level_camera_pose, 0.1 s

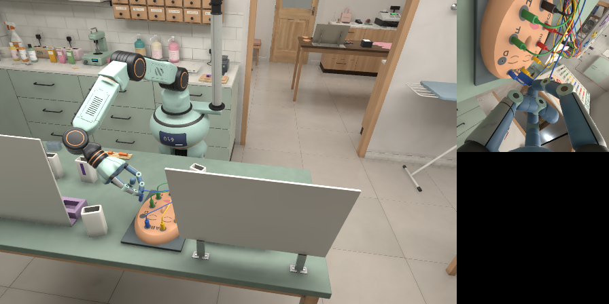R -269 620 709, 77 58 -26, 56 -81 -17, 12, tips 0 28 101, 6 4 143, -7 3 143. Base. Camera 755, 2 54 84, 100 -4 0
R433655427577558474556419483012t500500500i500500500m500500500 B500500500

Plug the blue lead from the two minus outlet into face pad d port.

R431661427578556473554417484000t500500501i492499496m507499497
